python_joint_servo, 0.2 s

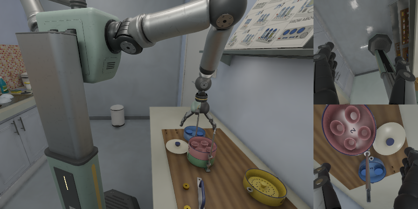R joints 50 111 -89 123 -50 -8 11, 220 -534 994, 2 0 -100, 2 100 0, 126, tips 0 -86 138, 23 84 140, 0 85 140, -23 84 140. L joints -8 140 22 112 -73 48 -136, 429 361 1371, 0 0 -100, 0 -100 0, 126, tips 0 76 145, 23 -74 147, 0 -74 147, -23 -74 147. Torso joints 905. Base. Camera -500 -547 1367, 89 31 -35, 34 -94 2
right.servo_j([0.869, 1.936, -1.551, 2.147, -0.879, -0.134, 0.191])
right.gripper.move(0.126)
right.move_thumb(0.000, -0.086, 0.138)
right.move_index(0.023, 0.084, 0.140)
right.move_middle(0.000, 0.085, 0.140)
right.move_ring(-0.023, 0.084, 0.140)
left.servo_j([-0.148, 2.446, 0.392, 1.961, -1.282, 0.838, -2.372])
left.gripper.move(0.126)
left.move_thumb(0.000, 0.076, 0.145)
left.move_index(0.023, -0.074, 0.147)
left.move_middle(0.000, -0.074, 0.147)
left.move_ring(-0.023, -0.074, 0.147)
torso.move(0.905)
base.move(0.000, 0.000, 0.000)

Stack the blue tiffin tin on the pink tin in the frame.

right.servo_j([0.885, 1.806, -1.466, 2.066, -0.983, -0.124, 0.383])
right.move_thumb(0.000, -0.086, 0.139)
left.servo_j([-0.146, 2.445, 0.391, 1.962, -1.283, 0.838, -2.372])
